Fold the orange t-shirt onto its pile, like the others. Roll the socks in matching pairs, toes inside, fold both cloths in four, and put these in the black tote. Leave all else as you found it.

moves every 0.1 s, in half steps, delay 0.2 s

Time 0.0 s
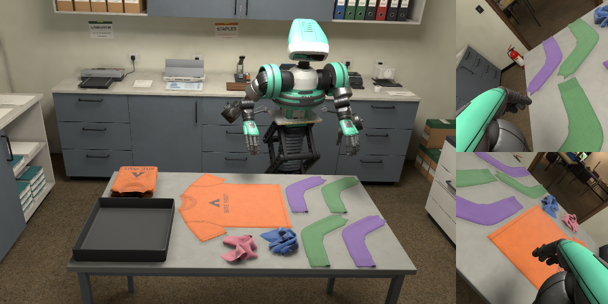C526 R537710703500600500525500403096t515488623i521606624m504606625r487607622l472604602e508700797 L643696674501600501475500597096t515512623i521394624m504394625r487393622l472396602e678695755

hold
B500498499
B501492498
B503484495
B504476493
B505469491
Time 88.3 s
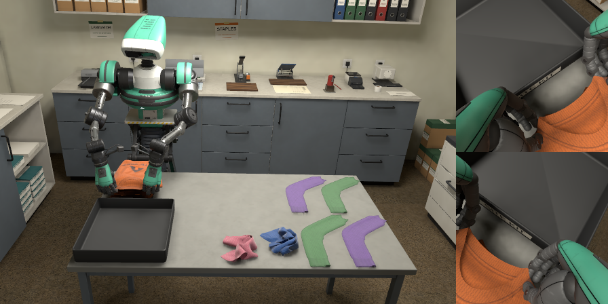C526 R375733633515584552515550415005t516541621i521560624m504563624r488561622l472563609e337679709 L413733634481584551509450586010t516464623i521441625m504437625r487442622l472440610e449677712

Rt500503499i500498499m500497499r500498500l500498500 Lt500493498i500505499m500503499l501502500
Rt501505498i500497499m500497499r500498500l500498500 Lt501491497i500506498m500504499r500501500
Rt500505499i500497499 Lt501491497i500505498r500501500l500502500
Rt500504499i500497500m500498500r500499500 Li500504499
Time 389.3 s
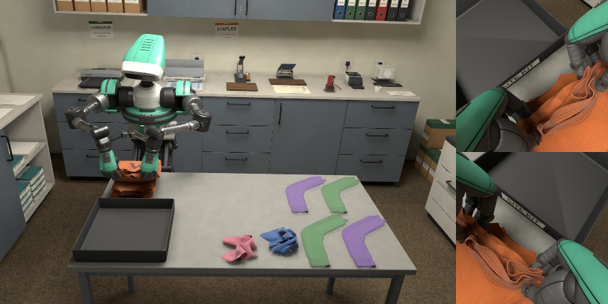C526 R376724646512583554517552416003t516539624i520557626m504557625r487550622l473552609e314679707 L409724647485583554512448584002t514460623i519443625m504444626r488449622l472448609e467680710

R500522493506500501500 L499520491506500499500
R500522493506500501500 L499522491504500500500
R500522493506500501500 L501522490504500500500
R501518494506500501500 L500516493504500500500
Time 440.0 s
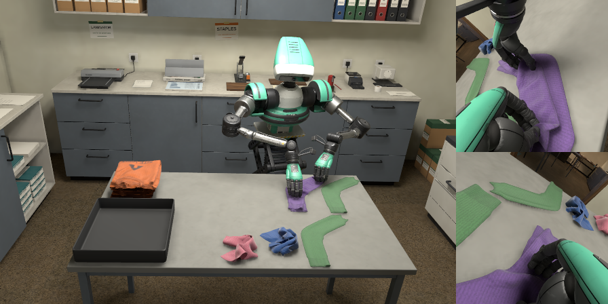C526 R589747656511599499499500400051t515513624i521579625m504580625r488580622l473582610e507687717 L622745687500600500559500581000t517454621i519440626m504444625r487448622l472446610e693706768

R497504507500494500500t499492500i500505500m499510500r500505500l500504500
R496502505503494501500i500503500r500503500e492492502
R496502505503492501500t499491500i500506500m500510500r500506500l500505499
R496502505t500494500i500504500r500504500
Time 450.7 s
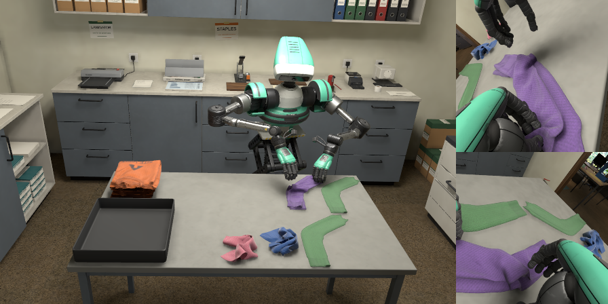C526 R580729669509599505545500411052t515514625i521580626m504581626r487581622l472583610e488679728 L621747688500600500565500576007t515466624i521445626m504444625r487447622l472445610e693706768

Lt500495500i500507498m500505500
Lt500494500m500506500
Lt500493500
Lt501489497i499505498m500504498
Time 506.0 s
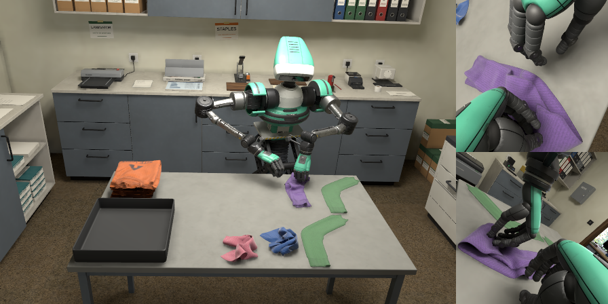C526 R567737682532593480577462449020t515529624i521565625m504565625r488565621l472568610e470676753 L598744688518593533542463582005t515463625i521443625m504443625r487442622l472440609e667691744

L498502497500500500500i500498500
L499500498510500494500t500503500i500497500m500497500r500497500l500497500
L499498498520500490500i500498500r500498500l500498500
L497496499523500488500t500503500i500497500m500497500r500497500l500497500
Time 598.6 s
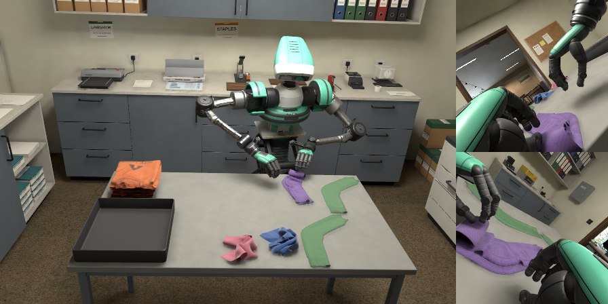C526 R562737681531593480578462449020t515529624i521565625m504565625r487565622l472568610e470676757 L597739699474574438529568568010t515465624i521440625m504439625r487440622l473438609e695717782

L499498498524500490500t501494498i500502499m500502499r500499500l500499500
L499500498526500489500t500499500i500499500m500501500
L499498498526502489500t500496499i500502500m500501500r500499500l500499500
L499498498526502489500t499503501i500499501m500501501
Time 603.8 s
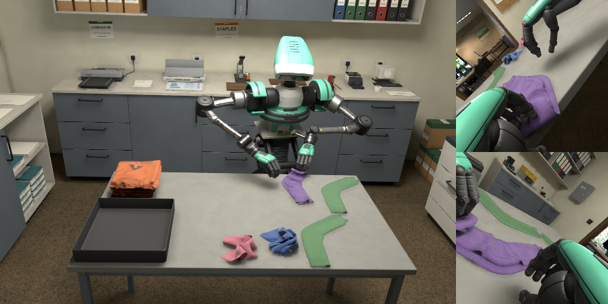C526 R562737681532593480578462449020t515529624i521565625m504565625r487565622l472568610e470676757 L603745713488595472537530588042t514481624i521425625m504425625r487424622l472422610e700704776

L502508503476500510500i500499500m500499500r500499500l500498500
L502508503476500510500t500501500
L501508502476498510500t500502500i500498500m500498500r500498500
L501508502477498509500
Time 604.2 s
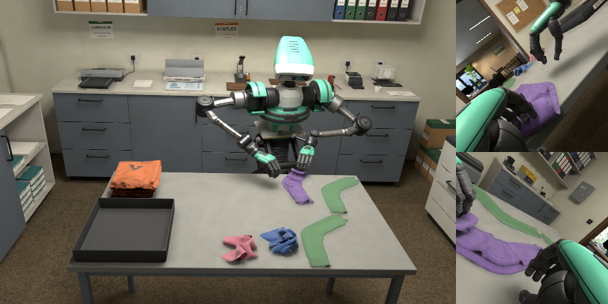C526 R562737681532593480578462449020t515529624i521565625m504565625r487565622l472568610e470676757 L603747713482589458535546582044t515483624i521424625m504424625r487423622l472421610e701708782

L501510502477500509500t500502500i500498500m500498500r501498500l500498500
L500510500477500509500
L500508500479500508500t500499500i500501500m500501500r500501500l500501500e497518523
L500506500481500507500e496514517
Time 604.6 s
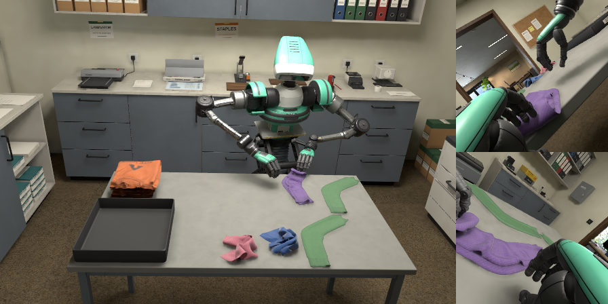C526 R562737681532593480578462449020t515529624i521565625m504565625r487565622l472568610e470676757 L603749713476578442530563572048t515485624i521422625m504422625r488421622l472419610e701715791

L501504497482500509500t500497500i500503500m500503500r500503500l500501500
L499502494480500510500t500496500i500501500m500501500r500506500l500505500
L497504495479500508500t500490499i500504500m500502500l500506500
L498504497479500508500t500499500i500501500m500501500r500502500l500503500
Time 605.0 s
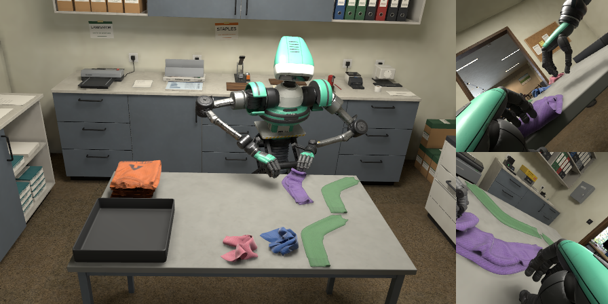C526 R562737681532593480578462449020t515529624i521565625m504565625r487565622l472568610e470676757 L603749713471569433527573563044t515483625i521424625m504424625r487423622l472421610e700717794

L500504496477500509500t500493499i500504500m500504500r500504500l500504500
L500504496476498510500t500501500i500502500m500502500r500499500l500500499
L500504496477498509500t500497500r500503500l500503500
L499502498485500507500t500503501m500501500r500498500l500498500
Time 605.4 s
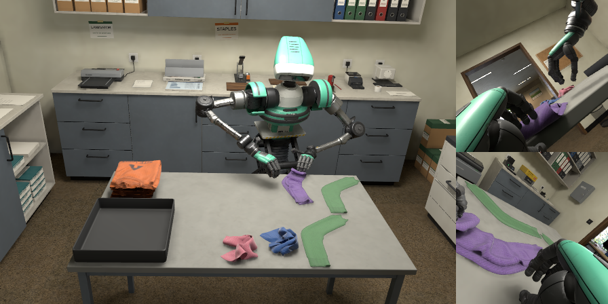C526 R562737681531593480578462449020t515529624i521565625m504565625r487565622l472568610e470676757 L602750711467555423522584551035t515476624i521427625m504426625r487429622l472427610e698721797

hold
Lt500502500
L500500500
L500500500502500499500t500502500i500499500m500499500r500499500l500499500
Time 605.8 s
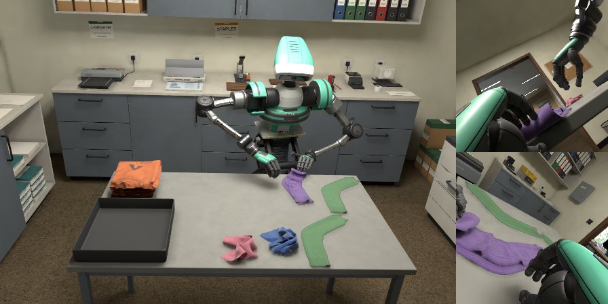C526 R562737681531593480578462449020t515529624i521565625m504565625r487565622l472568610e470676757 L602750711465547419518589543036t515478625i521428625m504428625r487427622l472425609e695724797

L501498502510500494500
L501494502520500490500t500503500i500497500m500497500r500498500l500498500
L502492503524500490500r500498500l500498500
L500494504524500490500t500502500m500498500r500498500l500498500
L500494504523500491500t500502500i500498500m500498500r500498500l500497500
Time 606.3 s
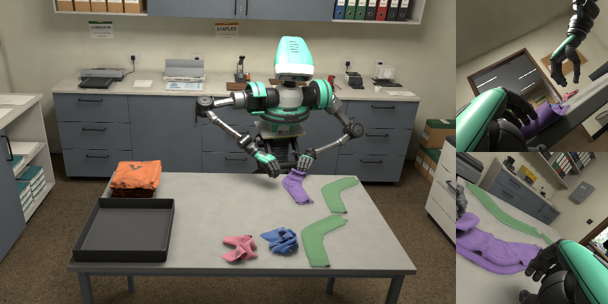C526 R562737681531593480578462449020t515529624i521565625m504565625r487565622l472568610e470676757 L602750711467554422521584550039t515480625i521427625m504426625r487426622l472424609e697723798

L499494503521500492500t500502500i500498500m500498500r500497500e512480481
L501494502519500493500t500503500i500497500m500497500r500497500l500497500
L499496503519502493500t500501500i500499500m500499500r500499500l500499500
L500494500521500492500
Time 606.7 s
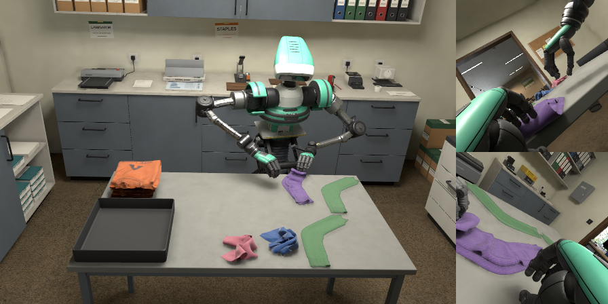C526 R562737681531593480578462449020t515529624i521565625m504565625r487565622l472568610e470676757 L603749712472570434527572564045t515483624i521423625m504423625r487423622l472421609e700718795

L498490497523500491500t500498500i500502500m500502500r500502500l500502500
L497488495524500490500t500495500r500506500l500506500
L496488493524500490500t500498500m500502500r500502500l500501500
L496490493526500489500t500497500i500502500r500505500l500505500
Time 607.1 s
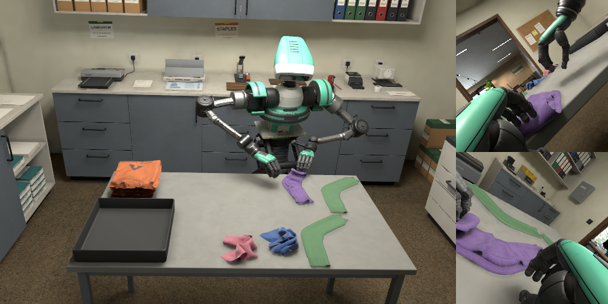C526 R562737681531593480578462449020t515529624i521565625m504565625r487565622l472568610e470676757 L603748712477581446531559574044t515483624i521423625m504423625r487423622l472421609e700714788

L497490495528502488500t500500499m500502500r500499500l500499500
L497490495528502488500t500500499
L496490493529500489500t500501500
L495490491529500489500
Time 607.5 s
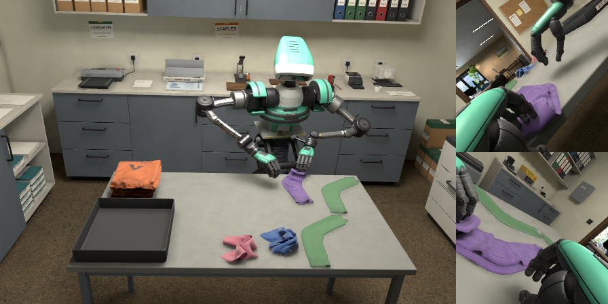C526 R562737681531593480578462449020t515529624i521565625m504565625r487565622l472568610e470676757 L602746711483590460535543583040t515480624i521425625m504425625r487427622l472425609e700710781

L496490490528500488500t500499501i500502500m500501500r500502500l501502500
L496492490524500490500t500496500m500502500r500507500l501507500e483472457
L495494491521500492500t500498500m500502500r500503500l500501500
L495494491516500492500t500496500i500501500r500504500l500504500
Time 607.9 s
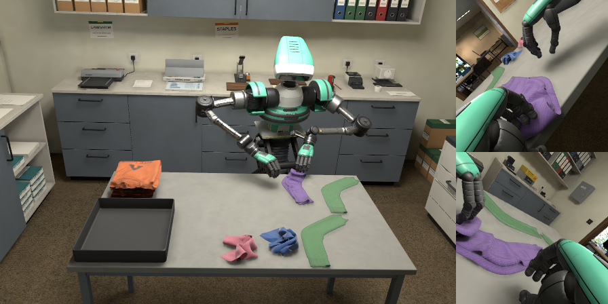C526 R562737681531593480578463449020t515529624i521565625m504565625r487565622l472568610e470676757 L602745710492598482538520590039t515480625i521427625m504427625r487426622l472424609e695703769

L495494489516500492500t501492498i500504499m500502499r500503500l500504500
L496494486519500493500t500499500i500501500m500501500r500501500l500502500
L494494487519500493500t500495499i500503500m500502500r500503500l500503500
L495494489520500490500t499502501i500500501r500498500l500498500
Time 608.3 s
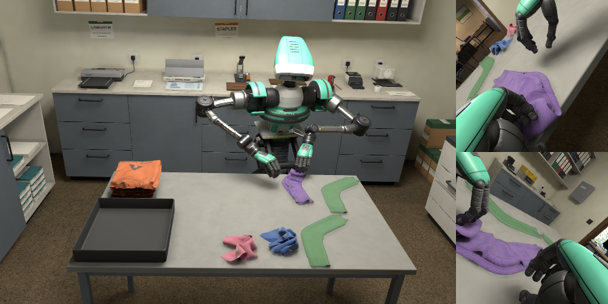C526 R562737681531593480578462449020t515529624i521565625m504565625r487565622l472568610e470676757 L601744708498600495539505592029t516474624i521430625m504429625r487432622l473430610e691700763

L495494489520500490500t500498500r500502500l500502500
L494496487523500491500t500493499i500503500m500502500r500503500l500503500
L494496487523500491500t500499500i500502500m500501500r500502500l500502500
L494496487523500491500t500496499i500504499m500502500r500503500l500503500
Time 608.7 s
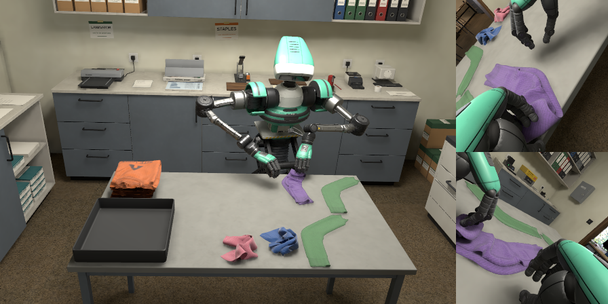C526 R562737681531593480578462449020t515529624i521565625m504565625r487565622l472568610e470676757 L600743707504600508539491592028t515474624i521431626m504430625r487432622l472430610e687698758

L494496487524500490500t500503501i499500500m500499500r500498500l500498500
L493496485524500490500t500503501i500499500m500501500
L493496485524500490500t500502501i500500501m500502500r500499500l500499500
L492498484520500490500t500497500i500501500m500501500r500504500l500504500
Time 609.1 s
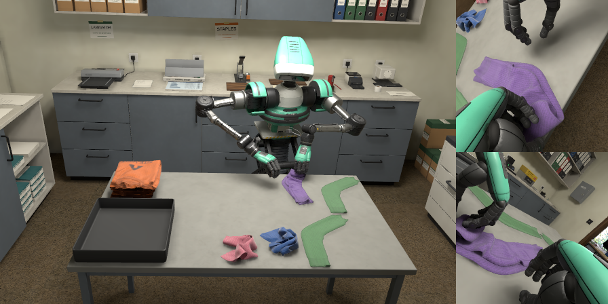C526 R562737681531593480578463449020t515529624i521565625m504565625r487565622l472568610e470676757 L600742705511596526538472588022t515470623i521434625m504432625r487435622l472433610e679695752

L491500482515500493500t500498500m500501500r500503500l500503500
L492502479511500495500t500497499i500502499r500504500l500504500
L492500479511500495500t500493498i500505499m500502500r500503500l500503500
L494500487507500496500t500501500i500499500m500499500r500500499l500500499
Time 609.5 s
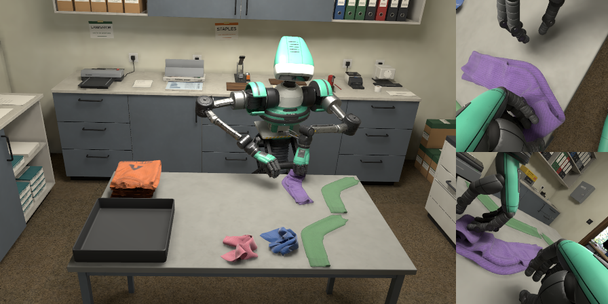C526 R562737681531593480578463449020t515529624i521565625m504565625r487565622l472568610e470676757 L598741701518589541535455582021t515470624i521435625m504434625r487436622l472434610e669693746

Lt500496499i500501500m500501500r500501500l500501500
L501500502500500500500t501491498i500503499m500502499r500501500l500501500
Lt501488497i500506499m500504499
hold
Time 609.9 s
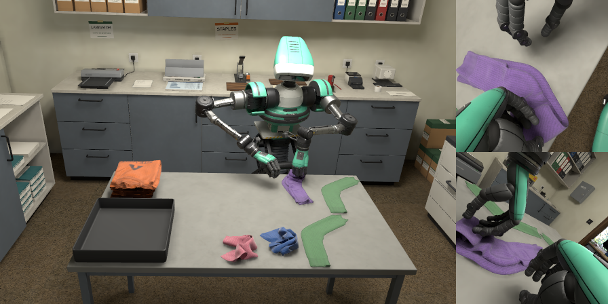C526 R562737681532593480578462449020t515529624i521565625m504565625r487565622l472568610e470676757 L597741699520587545534451580018t515468623i521436625m504434625r487438621l472436609e666692745

Lt499511503i500496502m500500501r500497500l500497500
Lt499511503i500496501r500498500l500498500
L500500500497500502500m500501501r500499500
L500500500490500504500t500501501i500501500m500501500r500502500l500502500
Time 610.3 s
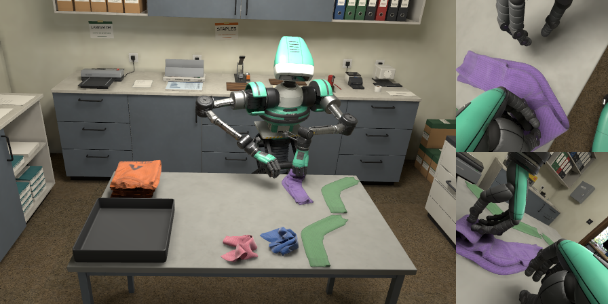C526 R562737681531593480578462449020t515529624i521565625m504565625r487565622l472568610e470676757 L597741699519587545534451580005t516459622i521440624m504437624r487438622l472436609e666692745

L500500500487500506500t500499500i500500501m500499500r500505500l500505500
L499502498485500507500t501493498i500503499m500501499
L500500500485500507500t500498500i500503500m500504500r500502500l500502500
L500500500483500506500t500496499i500503499m500501500r500502500l500502500e528500511
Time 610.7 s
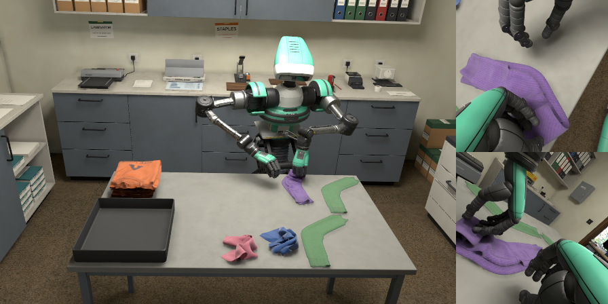C526 R562737681532593480578462449020t515529624i521565625m504565625r487565622l472568610e470676757 L597742699517590540535456583015t515467624i521438625m504437625r487439622l472437609e668693746

L500500500479500508500t499504502i500499501r500501500l500501500
L501500502476500510500t500502500i500500501m500501500
L502500503474500511500t500495498i500503499r500502500l501502500
L502498503474500511500t500499500i500502500m500500501r500499500l501499500
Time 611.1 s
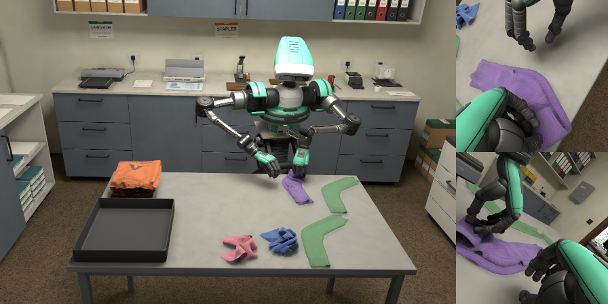C526 R562737681532593480578462449020t515529624i521565625m504565625r487565622l472568610e470677757 L597742698512595528537469588009t515464624i521441625m504439625r487442622l472440609e674694749

L502496503474500511500m500499500r500501500l500501500
L500498504474500511500t500496499i500503499m500501499r500502500l500502500
L500498504475500513500t501488496i500507497m500504498r500504500l500504500
L502496503477500512500t501490497i500506498
